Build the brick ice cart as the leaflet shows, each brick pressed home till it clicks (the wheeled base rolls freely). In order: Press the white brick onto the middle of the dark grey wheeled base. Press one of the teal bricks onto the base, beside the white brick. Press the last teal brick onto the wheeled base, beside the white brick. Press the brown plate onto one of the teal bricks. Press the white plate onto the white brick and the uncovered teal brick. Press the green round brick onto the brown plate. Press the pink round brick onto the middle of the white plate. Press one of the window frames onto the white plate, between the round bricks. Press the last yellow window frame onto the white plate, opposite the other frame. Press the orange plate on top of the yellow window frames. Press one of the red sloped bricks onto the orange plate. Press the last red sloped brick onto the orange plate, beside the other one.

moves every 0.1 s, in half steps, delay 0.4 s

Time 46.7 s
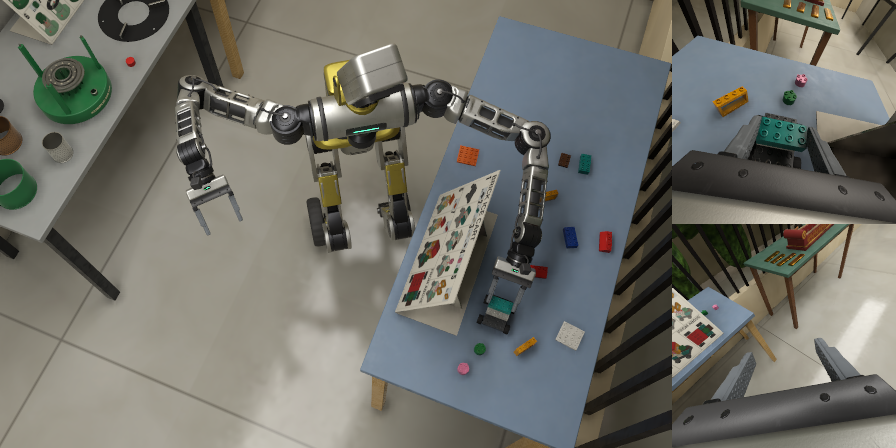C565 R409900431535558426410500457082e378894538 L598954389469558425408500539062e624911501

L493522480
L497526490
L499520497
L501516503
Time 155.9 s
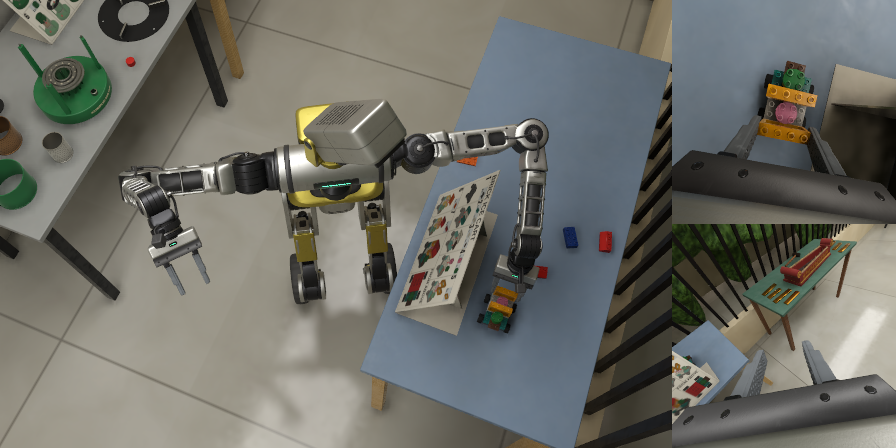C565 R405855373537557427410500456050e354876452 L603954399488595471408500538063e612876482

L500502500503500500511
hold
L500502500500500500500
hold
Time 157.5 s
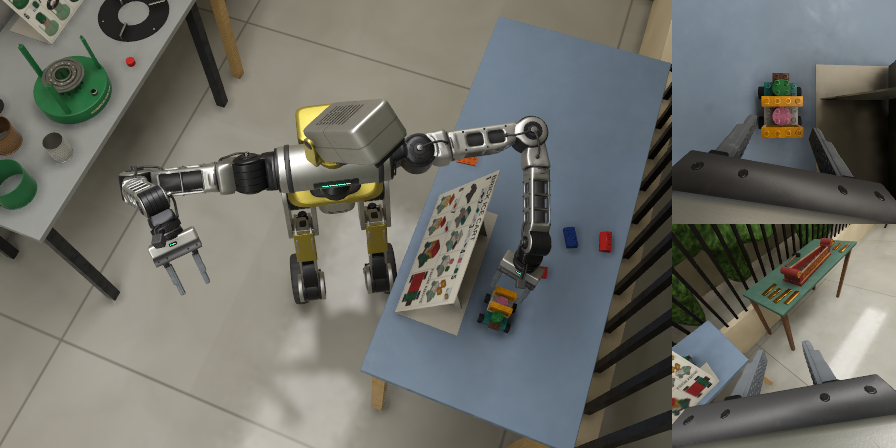C565 R405855373537557427410500456050e354876452 L602946397476592471422500563074e612875482

L496498496496536507500
L496498496494538508500
L497498497496536510500e502500468
L497498497497536508500
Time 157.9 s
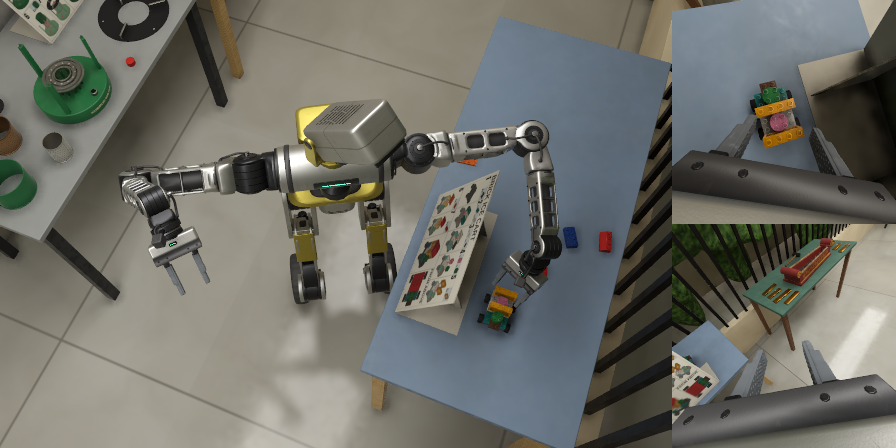C565 R405855373537557427410500456050e354876452 L601945396464590474442500581074e612876478

L496500498497536508500
L496502498498536510500
Re499500499 L497500497498536510500e498504455
L497498497498538510500
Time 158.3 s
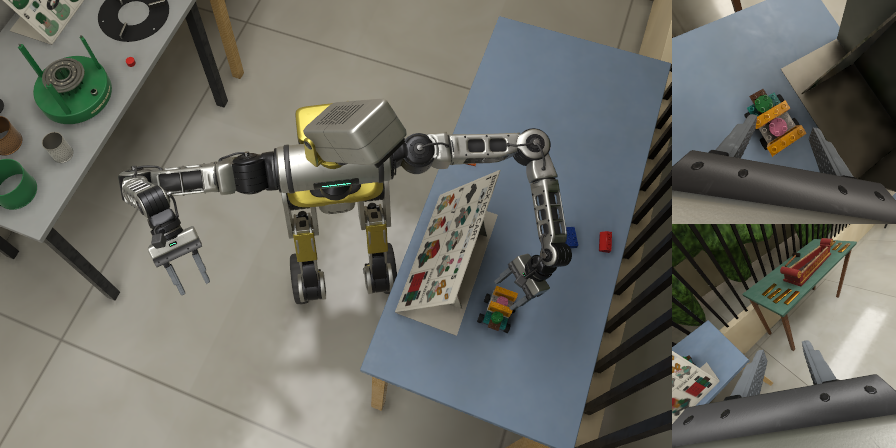C565 R405855373537557427410500456050e354875452 L600944395452586483465500594074e613877472

L499498499500538508500
L499500501501536510500
L499500499501534510500
L499500499503536509500
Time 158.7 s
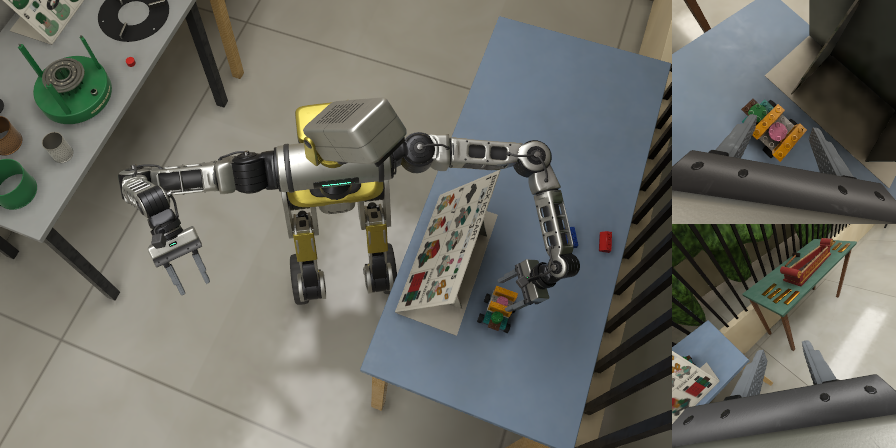C565 R405855373537557427410500456050e354875452 L599944395444583494488500599074e613878465

L500500500501532507500
L500500500503526506500e488500459
L501500501501518504500
L501498499500514503500
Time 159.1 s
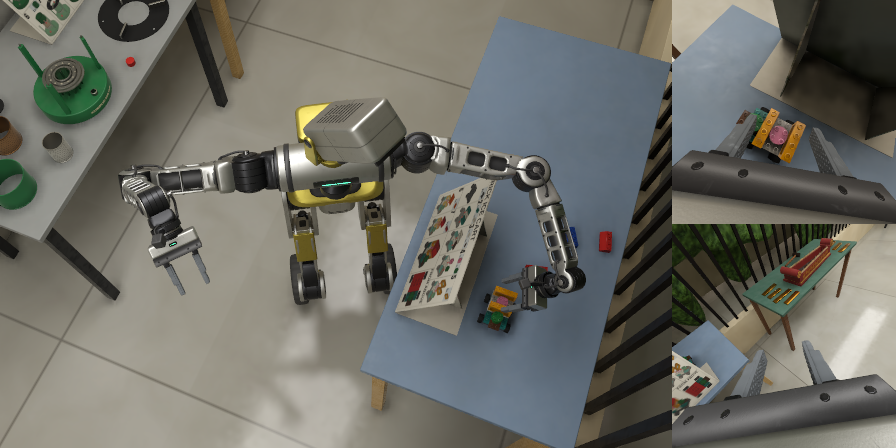C565 R405855373537557427410500456050e354875452 L599944395439578509515500599074e611880455

L500500500501510501500
hold
hold
hold
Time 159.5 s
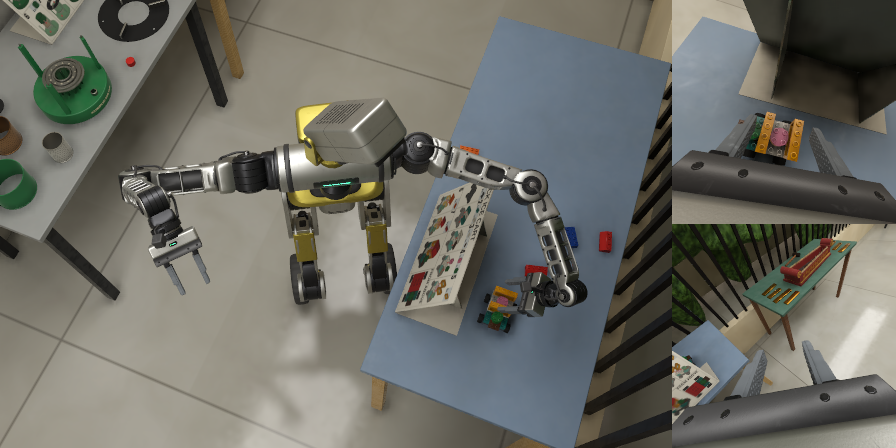C565 R405855373537557427410500456050e354876452 L599944395438575523535500594074e608881446

L501508501503498500464
L499514501506498500500
L499516501507498499500
L500512500509500497500
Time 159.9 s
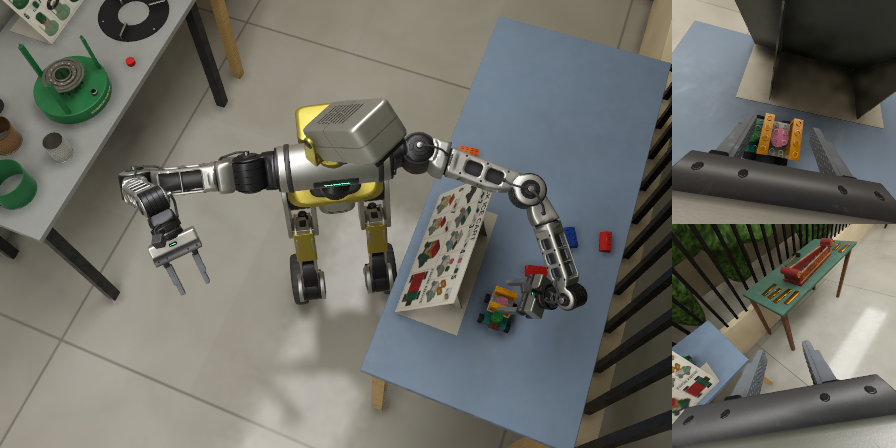C565 R405855373537557427410500456050e354876452 L599944395439575526539499592074e608881444

L500512500
L500512500501500499500
L503516500
L503520500497500500500
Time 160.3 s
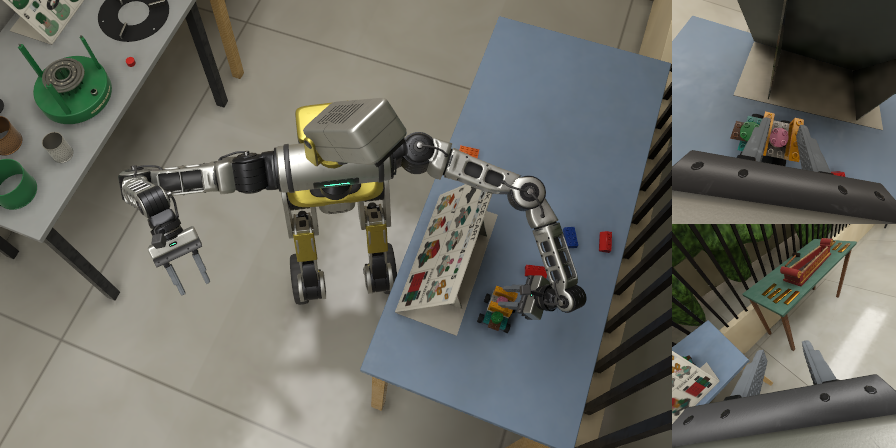C565 R405855373537557427410500456050e354876452 L599947395439574528537496593038e607883442

L503522497494500503500
L506526500493500501500
L507526502493500501500
L506526503494500500500
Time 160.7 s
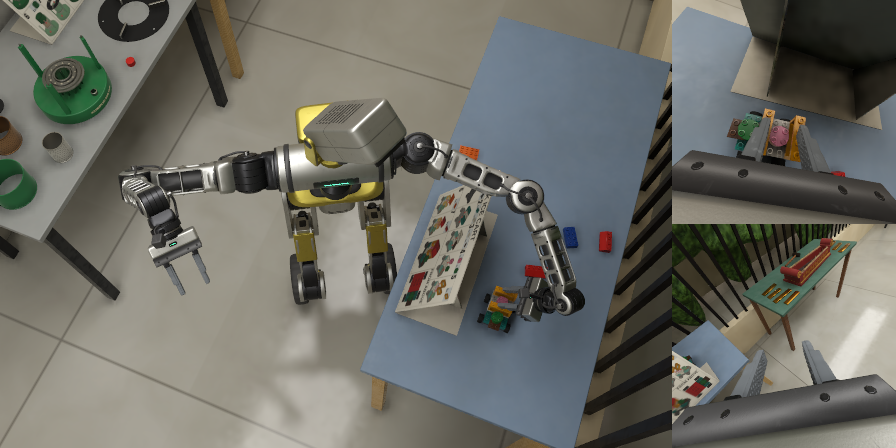C565 R405855373537557427410500456050e354875452 L599949395439574529538494592038e606884441

L507524502493500498500
L506524503493500498500
L506516503496500496500
L503508503500500494500
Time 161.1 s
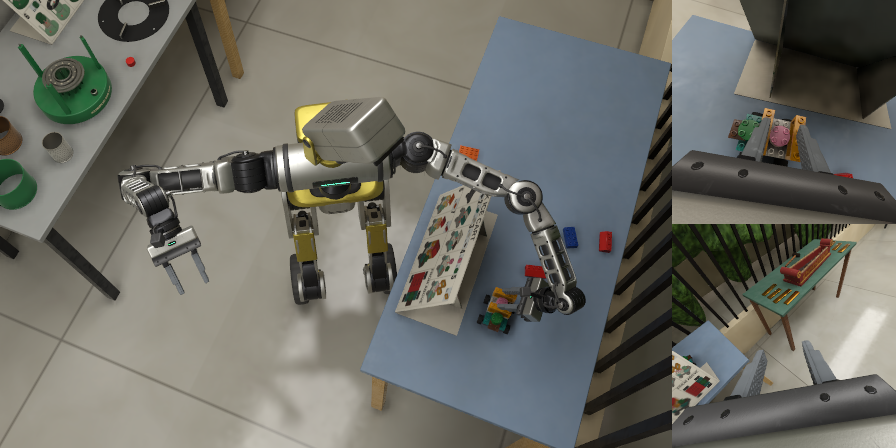C565 R404855373537557427410501456050e354876452 L599949394437573526538500592038e606885441

L501502501503500494500
L501494501
L500488500
L500486500
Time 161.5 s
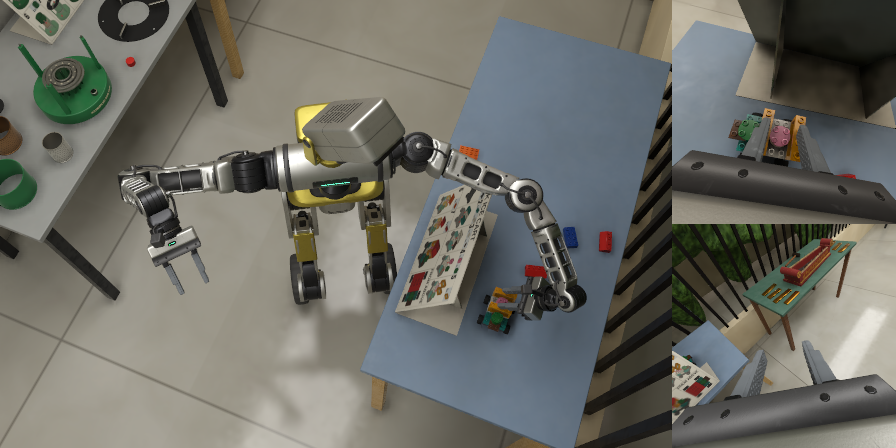C565 R404855373537557427410501456050e354876452 L599949395437573525538502592038e607884443

hold
L500496500
hold
hold
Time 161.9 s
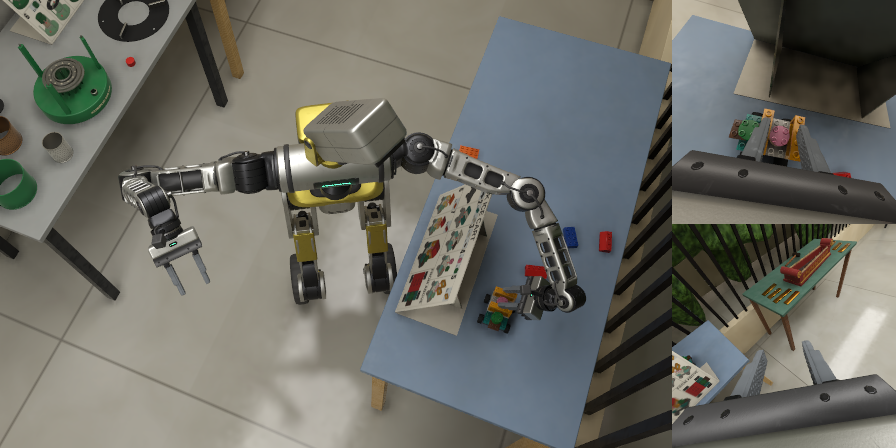C565 R405855373537557427410500456050e354876452 L599948395438574526538500592038e607883444

L503482497500498500540
L507462499500498500540
L508446509500494503526
L504440524503488506500
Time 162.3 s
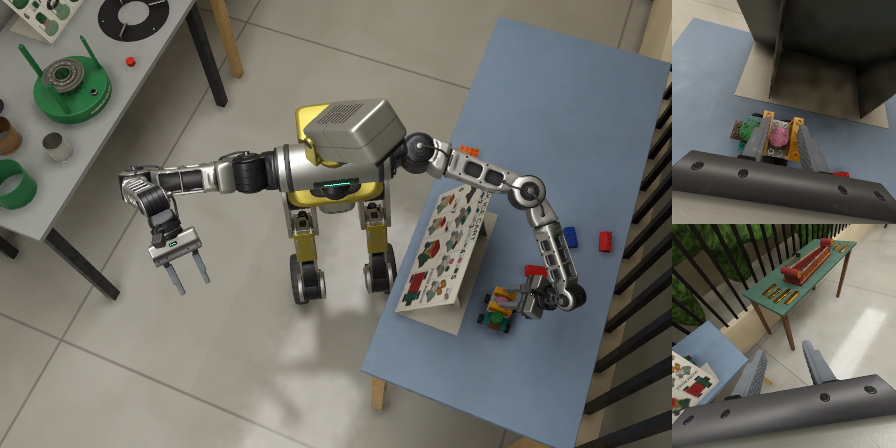C565 R405855373537557427410500456050e354876452 L599947395438574526538500592038e607883444

L499446542504480510500
L493458556504474513500
L490470562504472513500
L490478559504472513500
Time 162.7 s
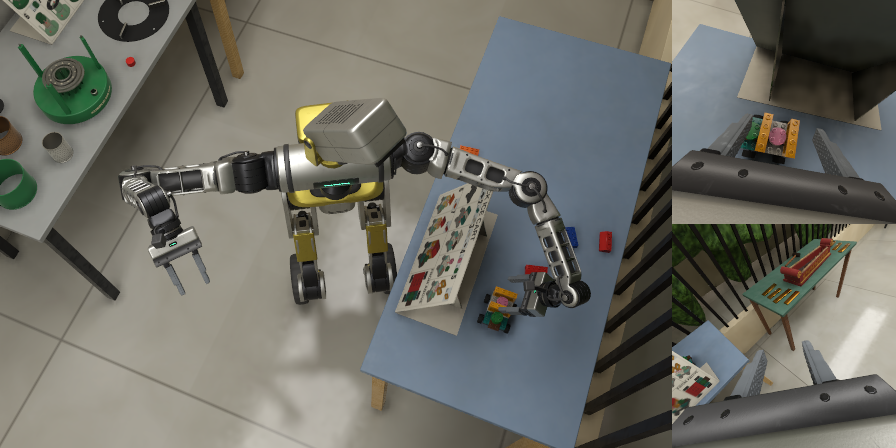C565 R405855373537557427410500456050e354876452 L600939396436574523535500594084e609879449

L490484548503478511500
L494490534501484510500
L497494520500490506500
hold
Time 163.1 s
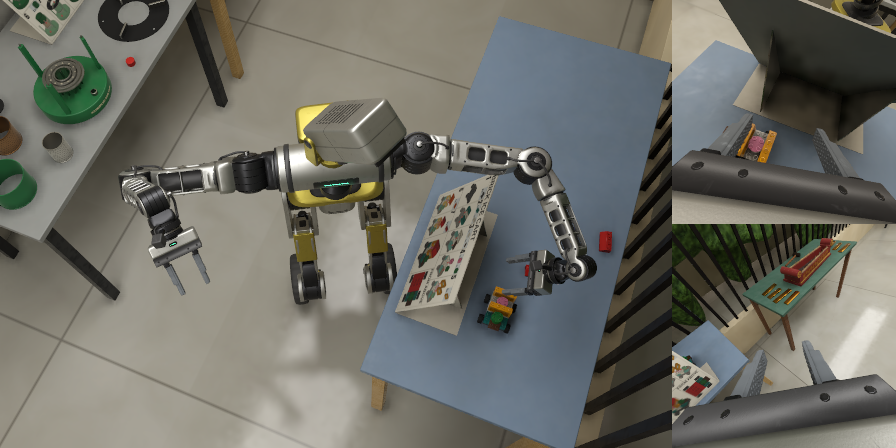C565 R405855373537557427410500456050e354876452 L599930408427567513517500599084e613877468

L500500500
hold
hold
hold
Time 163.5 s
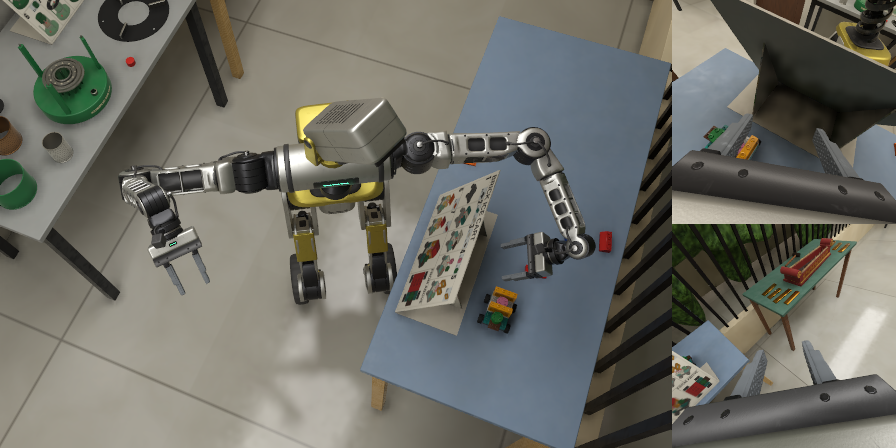C565 R405855373537557427410500456050e354876452 L598928414423563505506500600084e613876476

B500500502
B500500508
B500500518
B500500528
R501500499 L501500501 B500500537
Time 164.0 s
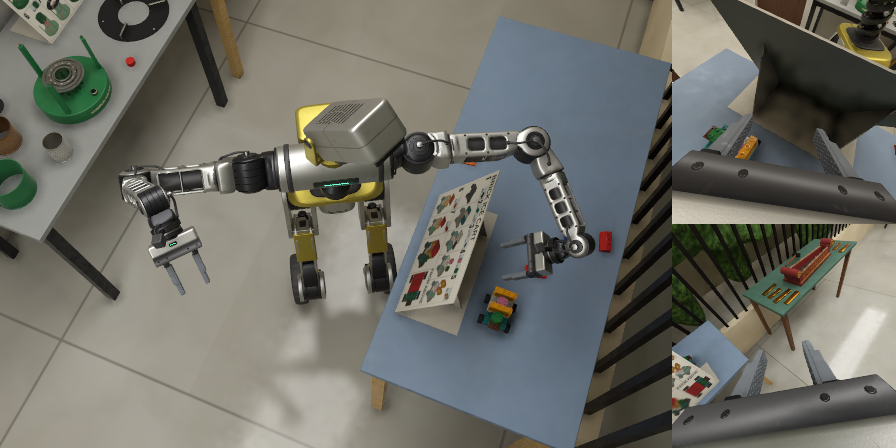C565 R405855373537557427410500456050e354876452 L598928414423563505506500600084e613876476

B500500545
R502500499 L501500502 B500500553
B500500560
B500500567
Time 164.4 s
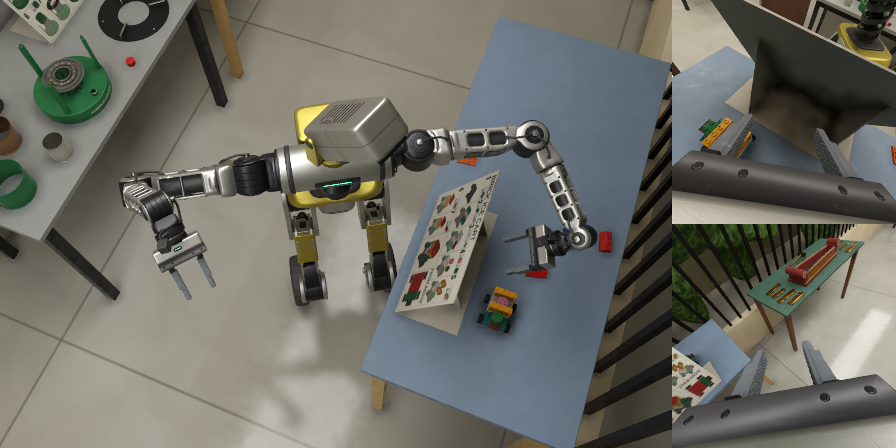C565 R411855368541557429413500450050e356875442 L601928421423563500500500600084e612876486

B500500572
R503500501 L501500502 B500500577
B500500580
B500500582
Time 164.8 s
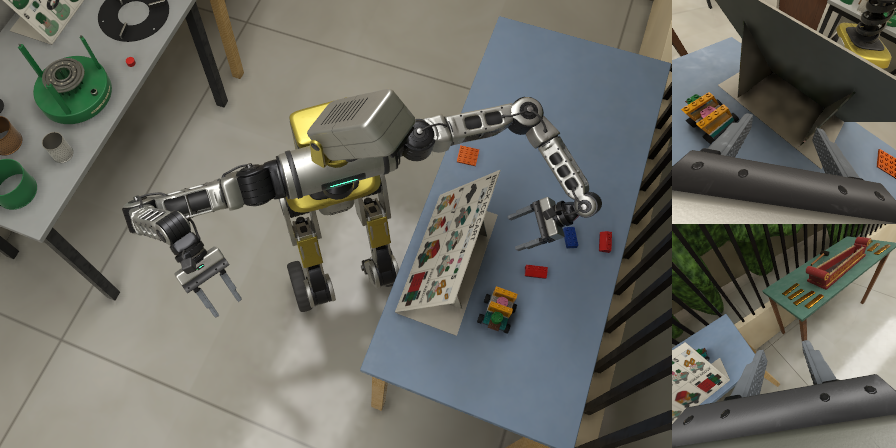C565 R430855358552557437422500437050e364875421 L609928442424563488484500599084e609876508

B500500583
B500500583
B500500582
B500500579
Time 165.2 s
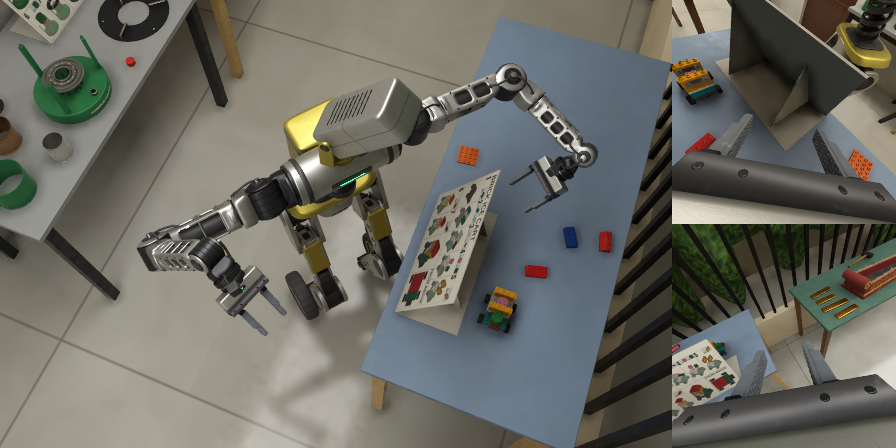C565 R459855349565557450439500421050e380875395 L614928472428563470462500592084e598876537

B500500576
B500500572
B500500566
R498500500 B500500560
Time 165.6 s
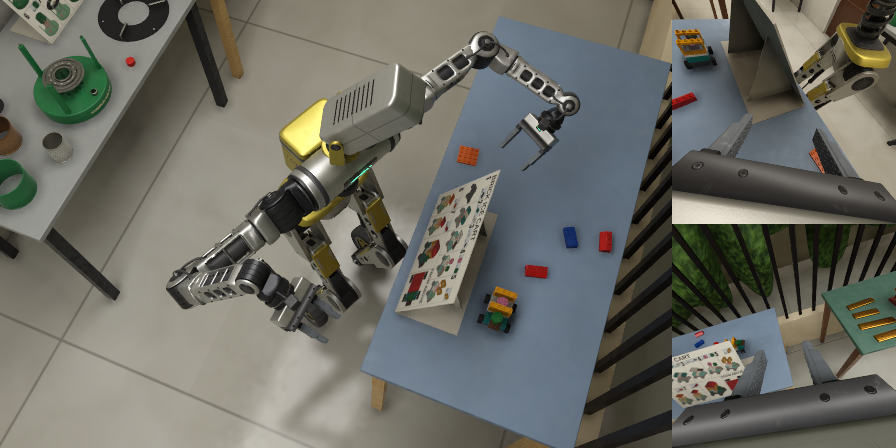C565 R491855348575557468460500408050e403875373 L611928504438563454440500580084e580876564

B500500553
L500500498 B500500545
B500500536
B500500527
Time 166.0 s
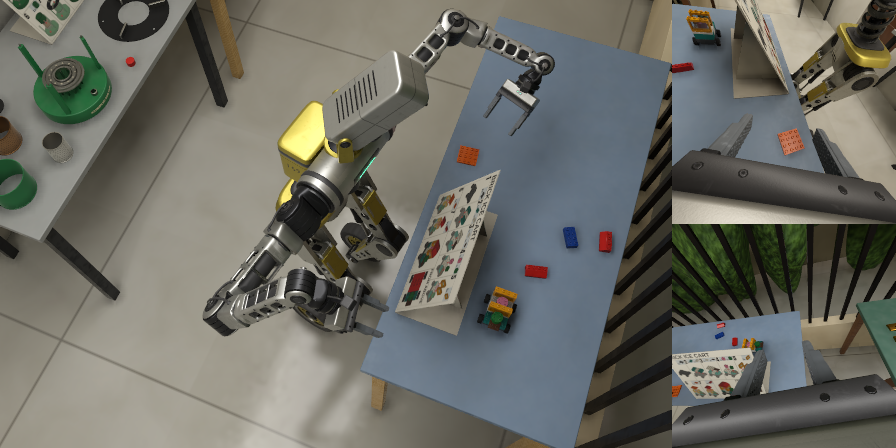C565 R515855352580557482478500403050e421875362 L604928528447563443427500568084e566876578

R499500498 B500500517
R497500497 L501500498 B500500508
hold
hold
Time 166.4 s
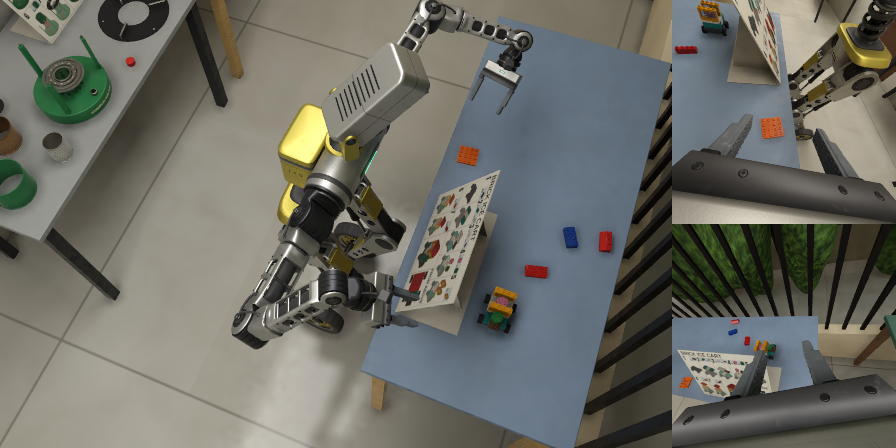C565 R533855358582557494492500400050e439875354 L595928545456563436417500556084e549876590

hold
hold
L498514491500496500500
L498530480498490501500
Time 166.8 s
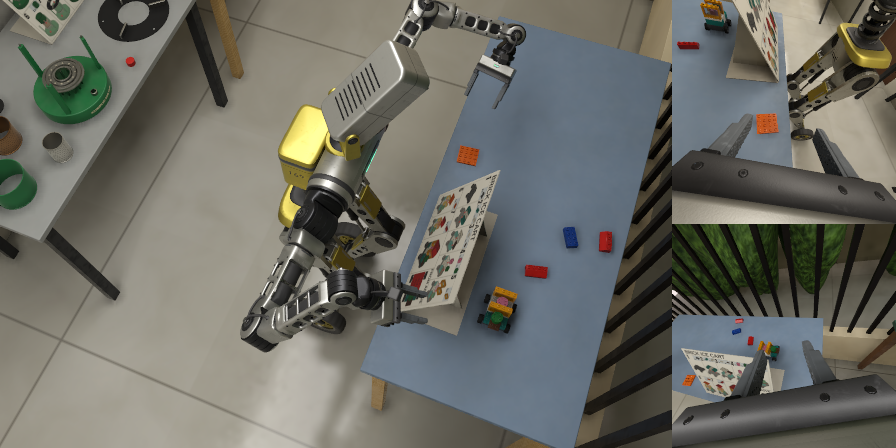C565 R535855359582557496495500400050e441876353 L594928547458563435416500554084e548876591

L496546472497486503500
L498558464496484501500
L497568455496480501500
L496576453495478503500
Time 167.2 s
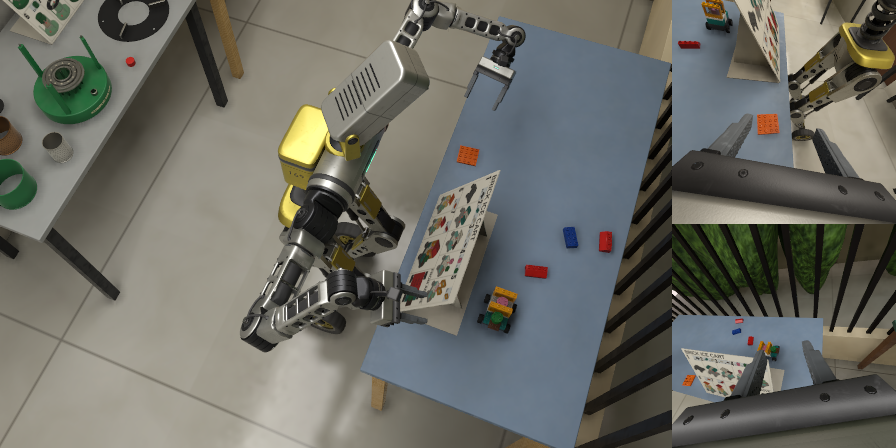C565 R535855359582557496494500400050e441876353 L594931545460563433414500552084e547876591

L497580453495478503500
L498578458496480501500
L499566470498486499500
L496554484498490499500
